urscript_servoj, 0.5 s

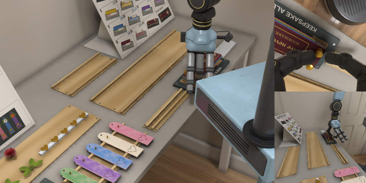R joints 3 27 11 143 -18 13 -127, 437 52 55, -3 2 -100, -88 48 4, 15, tips 0 -20 158, 30 125 157, 0 18 160, -30 124 157. Torso joints 516. Camera -551 719 853, 73 -33 -60, -41 -91 -1
servoj([0.0559, 0.4790, 0.1929, 2.4927, -0.3145, 0.2198, -2.2128])
rq_move(229)
set_thumb([0.000, -0.020, 0.158])
set_index([0.030, 0.125, 0.157])
set_middle([0.000, 0.018, 0.160])
set_ring([-0.030, 0.124, 0.157])
set_torso([0.516])

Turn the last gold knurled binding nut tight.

servoj([0.1218, 0.4948, 0.2743, 2.4895, -0.5451, 0.2449, -2.4871])
rq_move(246)
set_thumb([0.000, -0.015, 0.157])
set_index([0.030, 0.124, 0.157])
set_middle([0.000, 0.013, 0.160])
